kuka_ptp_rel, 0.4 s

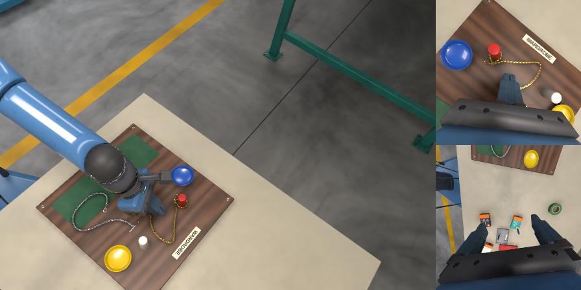R joints -27 28 85 2 -110 93, 539 22 246, 2 5 -100, 91 40 3, 94. L joints 12 15 58 -11 -49 -155, 577 357 18, 37 23 -90, 53 -85 0, 1. Torso joints 830. Base. Camera 839 164 859, -29 44 -85, 74 66 10

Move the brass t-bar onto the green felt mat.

R: PTP_REL {A1 -0.04, A2 -0.09, A3 0.18, A4 -0.02, A5 -0.07, A6 0.03}
L: PTP_REL {A1 1.06, A2 -3.89, A3 13.64, A4 1.15, A5 -9.67, A6 -1.90}
L: GRIP(0.0)
